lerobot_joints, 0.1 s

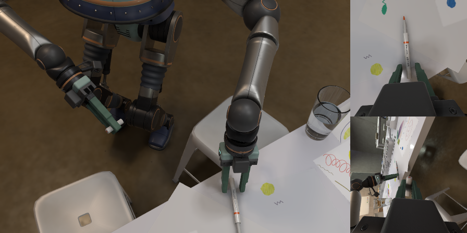R joints 68 -3 -90 70 -114 21 -93, 478 262 95, 26 85 -46, -2 -47 -88, 12. L joints 42 69 -43 69 70 -72 21, 472 578 20, 22 12 -97, 45 -89 0, 32. Torso joints 281. Camera 856 593 823, -53 -23 -82, -41 91 0
{"right_j1.pos": 68.0, "right_j2.pos": -2.8, "right_j3.pos": -89.9, "right_j4.pos": 70.0, "right_j5.pos": -114.2, "right_j6.pos": 20.8, "right_j7.pos": -93.2, "right_grip.pos": 15, "left_j1.pos": 42.3, "left_j2.pos": 68.8, "left_j3.pos": -43.3, "left_j4.pos": 68.7, "left_j5.pos": 69.6, "left_j6.pos": -71.8, "left_j7.pos": 21.5, "left_grip.pos": 39, "t1.pos": 280.6}

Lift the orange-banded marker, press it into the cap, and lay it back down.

{"right_j1.pos": 68.0, "right_j2.pos": -2.8, "right_j3.pos": -89.9, "right_j4.pos": 70.0, "right_j5.pos": -114.2, "right_j6.pos": 20.8, "right_j7.pos": -93.2, "right_grip.pos": 0, "left_j1.pos": 41.9, "left_j2.pos": 68.5, "left_j3.pos": -43.4, "left_j4.pos": 68.3, "left_j5.pos": 69.5, "left_j6.pos": -71.2, "left_j7.pos": 21.5, "left_grip.pos": 29, "t1.pos": 280.7}
